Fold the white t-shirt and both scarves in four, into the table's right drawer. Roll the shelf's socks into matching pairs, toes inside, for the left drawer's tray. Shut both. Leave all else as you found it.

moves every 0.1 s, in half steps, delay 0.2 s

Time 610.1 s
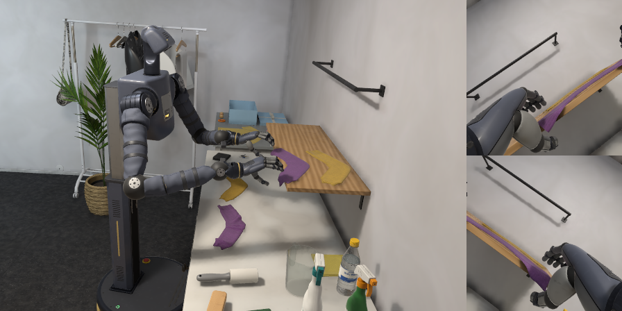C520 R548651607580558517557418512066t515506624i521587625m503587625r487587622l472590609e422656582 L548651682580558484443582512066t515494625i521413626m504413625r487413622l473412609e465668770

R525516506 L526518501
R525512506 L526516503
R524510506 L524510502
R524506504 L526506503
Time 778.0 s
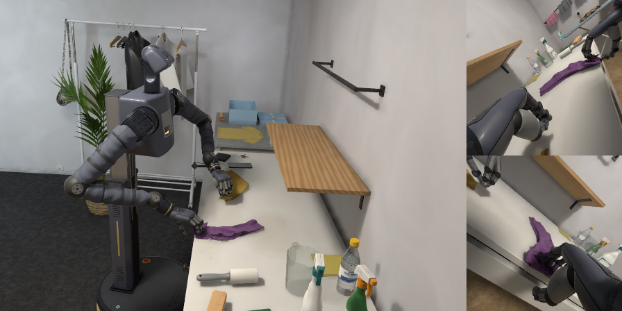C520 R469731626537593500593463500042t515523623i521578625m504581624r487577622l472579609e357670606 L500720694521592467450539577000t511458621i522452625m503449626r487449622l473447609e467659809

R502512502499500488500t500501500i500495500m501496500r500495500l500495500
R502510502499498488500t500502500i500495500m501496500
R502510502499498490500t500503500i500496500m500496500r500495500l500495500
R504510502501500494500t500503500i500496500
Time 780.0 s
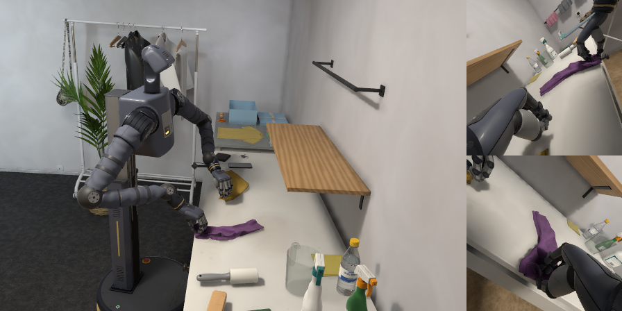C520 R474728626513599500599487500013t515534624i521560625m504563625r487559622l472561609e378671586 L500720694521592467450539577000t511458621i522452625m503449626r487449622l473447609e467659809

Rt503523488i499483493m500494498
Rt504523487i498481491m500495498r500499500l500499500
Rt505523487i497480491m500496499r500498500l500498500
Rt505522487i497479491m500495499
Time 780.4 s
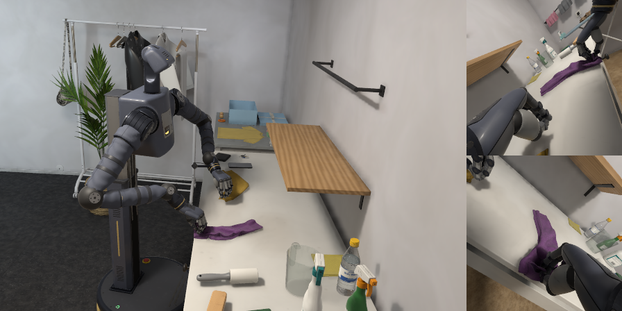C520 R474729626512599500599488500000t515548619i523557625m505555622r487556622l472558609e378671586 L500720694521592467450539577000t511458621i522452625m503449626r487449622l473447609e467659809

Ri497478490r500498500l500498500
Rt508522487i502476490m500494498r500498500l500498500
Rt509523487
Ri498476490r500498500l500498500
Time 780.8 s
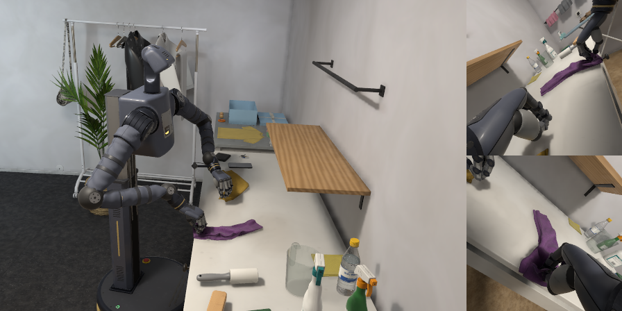C520 R473729626512599500599488500000t512550618i520558625m504554622r487554622l472556609e378671586 L500720694521592467450539577000t511458621i522452625m503449626r487449622l473447609e467659809

Ri499475489m501494498
Rt507523486
R500508502t507524486m501493498r500498500
Ri496475489l501499500
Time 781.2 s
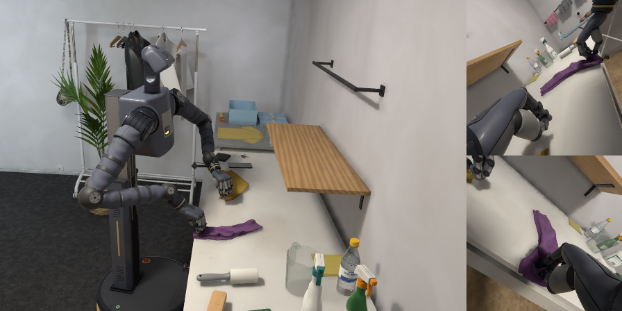C520 R473729626512599500599488501000t514551619i522558626m504554623r487552622l472554609e378671586 L500720694521592467450539577000t511458621i522452625m503449626r487449622l473447609e467659809

hold
Rm501493497l500499500
Rt506524485i496474488r501499500l500499500
Rt506525485m500492497l500499500
hold
R502508502499500510500t505519489i497478490m500494497r500501500l500501500
R502506502500500522500t503503499i498488495m501499500r500504500l500504500
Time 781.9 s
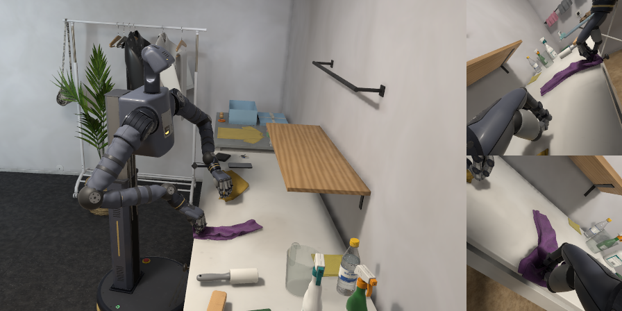C520 R474729626512599500599488501000t513552619i522558627m504553624r488550622l472552609e378671586 L500720694521592467450539577000t511458621i522452625m503449626r487449622l473447609e467659809

R502506502499500528500t502485504i498500498m501506501r500508500l499508500
R502504502499500528500t501484505i498499499m500504502
R500504502499500528500t502475506i498506499m500511502r500509500l500508500
R500504502499502530500t501484503i499503499m500508502r500504500
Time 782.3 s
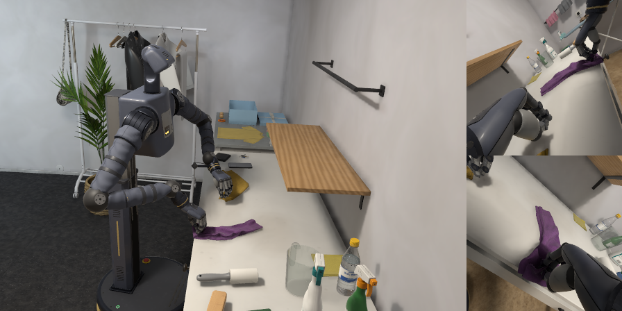C520 R473728626497600500600503501000t514547620i522559626m504555624r488555622l472557609e388672582 L500720694521592467450539577000t511458621i522452625m503449626r487449622l473447609e467659809

R498506504499502530500t500489501i499509499m501514502r500509500l500509500
R498506504499500528500t500500499i499504500m501510502r500503500l500503500
R495506506500500520500t500497499i499510499m501516501r500508500l500508500
R491506505t500499500i500505500m500512502r500503500l501503500 Lt501499500
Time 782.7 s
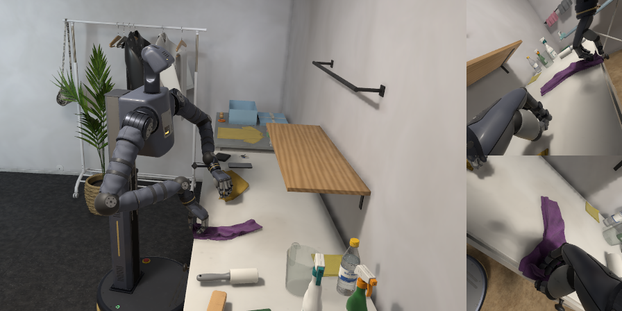C520 R472727626476597500597524500023t515527625i521566625m504563624r488564622l472566609e398675582 L500720694521592467450539577000t511458621i522452625m503449626r487449622l473447609e467659809

R485506505t500493500i500510499m500517501r500508500l501508500
R483506506t500495500m500515502r500505500
R481506506t500493500i500508499m500517501r500507500l500507500
R483508506r500505500l500505500
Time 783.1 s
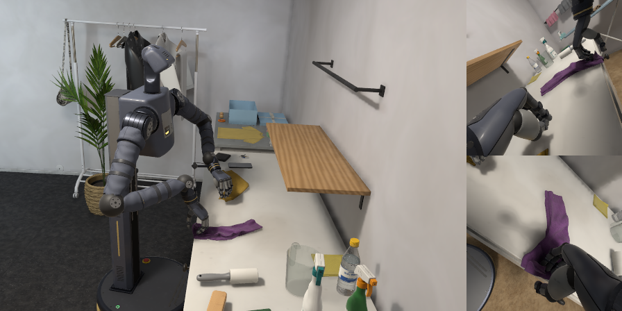C520 R470727626471596500596529500036t515524624i521576625m504573624r488570622l473572609e398674581 L500720694521592467450539577000t511458621i522452625m503449626r487449622l473447609e467659809

R485508509t500494500i500505500m500514501r500506500l500506500
R485510509t500495500r500505500l500505500
R487512507501498494500i500501501
R489512505500500482500i500498501m501506502
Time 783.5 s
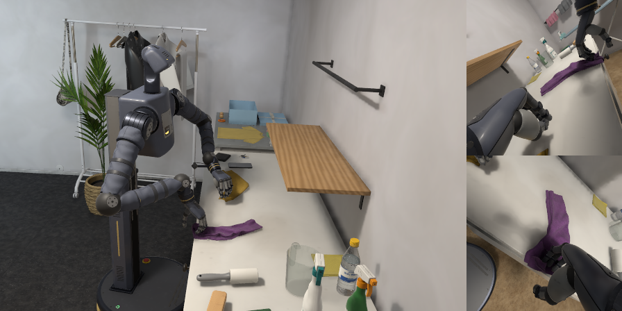C520 R467726627471596500596529500052t515517624i521585624m504584624r488577622l473580609e395673580 L500720694521592467450539577000t511458621i522452625m503449626r487449622l473447609e467659809

R491516505501500472500i500496501m501503502
R491518505501498468500t500502500i500499501m500506502
R491518505501498466500t501511499i500494500m500500501
R491520505501500466500t500499500i500495500m500496501r500501500
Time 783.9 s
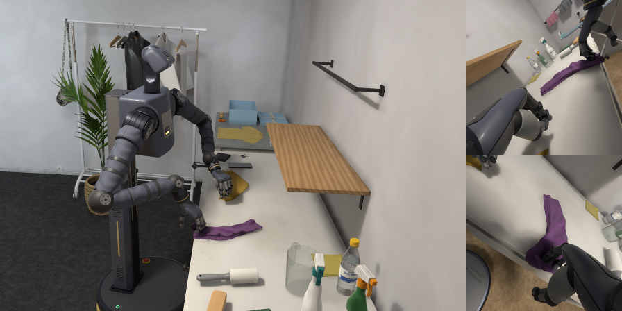C520 R466727626487599499599513500056t515515624i521585625m504586625r488580622l473582609e384669581 L500720694521592467450539577000t511458621i522452625m503449626r487449622l473447609e467659809

R493522505501500466500
R493522505501498466500m500495500l500501500
R491522505499498466500m500496500e422472537
R489522505499500466500t501500500i500497500r500499500l500499500e418482560
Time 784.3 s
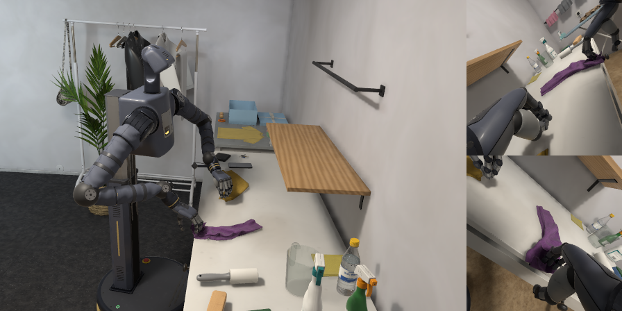C520 R465729627513599500599487500052t515516624i521581625m504583625r488580622l473582609e369666587 L500720694521592467450539577000t511458621i522452625m503449626r487449622l473447609e467659809

R491520505499500466500t500505500m500499500r500496500l500496500
R494518503499498466500t500501500i500498500r500498500l500498500
R496518504499498466500t500502500i500497500m500495500r500497500l500498500
R496520504499498468500t500502500i500495500r500497500l500497500
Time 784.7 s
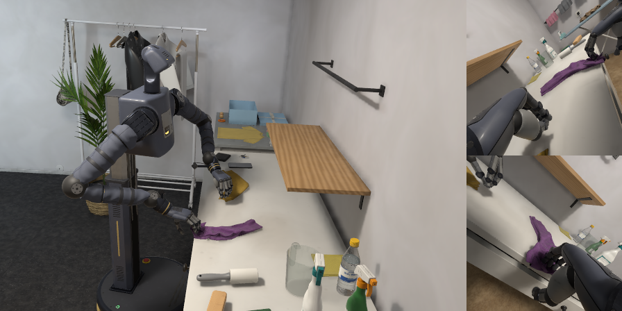C520 R466731627539592500592461500049t515516624i521579625m503581625r488579622l472580609e354668608 L500720694521592467450539577000t511458621i522452625m503449626r487449622l473447609e467659809

R494520503499498470500
R495520506501498468500t500504500i500495500m501496500r500496500l500496500
R497518506501500466500m501496500e540530588
R500516504499500468500t500504500i500495500m501496500r500495500l500496500e539528538
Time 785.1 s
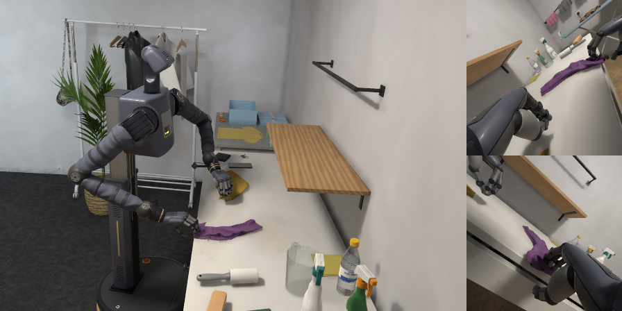C520 R467733627560580500580440501044t515518624i521576625m503578625r488576622l472577609e353673649 L500720694521592467450540577000t511458621i522452625m503449626r487449622l473447609e467659809

R500514502499500474500t500504500i500495500m500496500e528524503
R500510502500500482500t500504500i500495500m500496500r500495500l500495500e519520486
R500508502499500488500t500504500i500494500m500496500l500497500e512516479
R500506502499500488500t500504500i500494500m500496500r500496500l500495500e510516475
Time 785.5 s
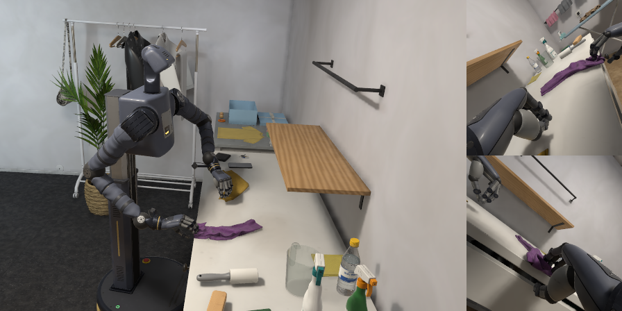C520 R468734627577564500564423500036t515523625i521573626m504575625r488571622l472573609e359677656 L500720694521592467450539577000t511458621i522452625m503449626r487449622l473447609e467659809

R498506504499500488500t500504500i499494500m500496501l500497500 Lt501500500
R498506504499500490500t500505500i499493500m500496501r500495500l500496500e509514471 Lt501500500
R500504502498498500500m500495500 Lt501500500
R500500502499498510500t500504500i500493499m500494499r500495499l500496500e484496456 Lt500499500
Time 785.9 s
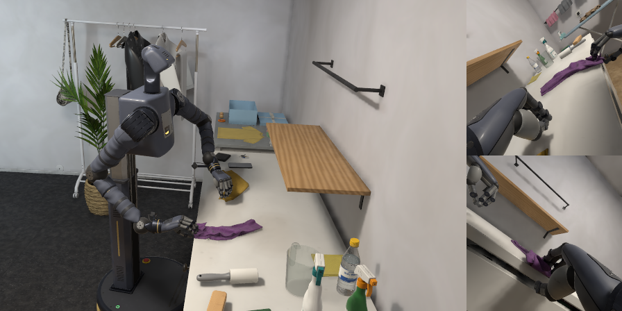C520 R469733627583556500556417500028t515527625i521569626m504571626r488567622l472568609e361679656 L500720694521592467450539577000t511458621i522452625m503449626r487449622l473447609e467659809

R500498502500500518500t500503500m500494499 L502504502t500499500
R500498504498500520500t500504500i500494499m500494500r500497500l500496500e475488449
R498496504498500518500m500495500r500498500
R498494504498500518500t499504500i500495500m500494500r500497500l501497500
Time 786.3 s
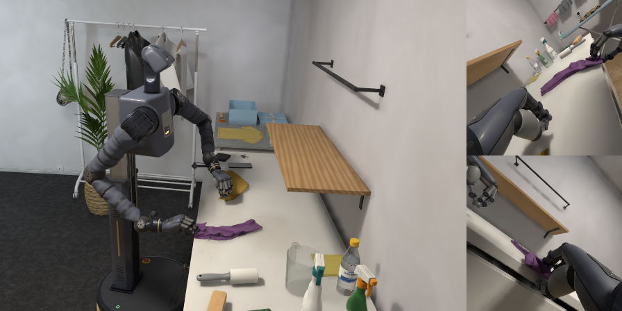C520 R470732627579562500562421500018t516532625i521564626m504565625r488562621l472564609e357677651 L500720694521592467450539577000t511458622i522452625m503449626r487449622l473447609e467659809

R500494504498500518500t500504499i500497499m500498499r500495500l501496500
R502496504498500516500t502520493i499488496m501493497r500495500l500495500
R500498504501500512500t504532485i499481493m501490496r500495500l500495500
Rt503527487i499483494l500497500
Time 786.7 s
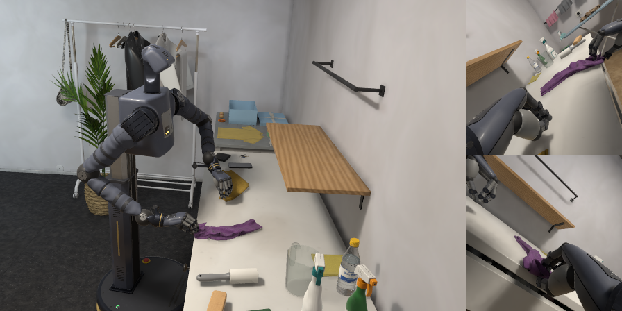C520 R470730627571571500571429500010t515536624i521560626m504561626r488558622l473560609e353674645 L500720694521592467450539577000t511458622i522452625m503449626r487449622l473447609e467659809

Rt502522490i499484494m500494498
Rt502521490i498483493m500493497
Rr500499500l500499500
Rt503523489i499481493m500492497
Rt505532482i499476490m501490496
